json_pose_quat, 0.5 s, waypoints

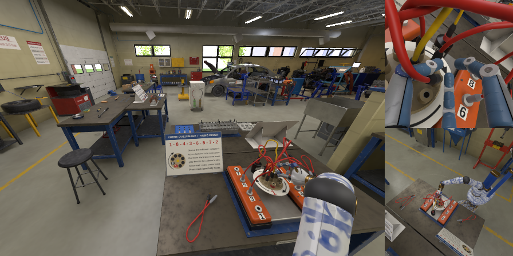R 702 -182 183, 74 54 -40, 58 -82 -4, 20, tips 0 -19 146, 16 10 146, -15 9 146. Base. Camera 29 174 752, 86 22 -46, 25 -97 0
{"arm": {"position": [0.702, -0.182, 0.183], "rotation": [0.181, -0.799, -0.243, -0.519], "gripper": 0.020, "thumb": [0.000, -0.019, 0.146], "index": [0.016, 0.010, 0.146], "middle": [-0.015, 0.009, 0.146]}, "base": [0.000, 0.000, 0.000]}

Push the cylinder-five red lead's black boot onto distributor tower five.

{"arm": {"position": [0.688, -0.188, 0.181], "rotation": [0.156, -0.728, -0.269, -0.610], "gripper": 0.027, "thumb": [0.000, -0.024, 0.146], "index": [0.018, 0.010, 0.146], "middle": [-0.017, 0.010, 0.146]}}
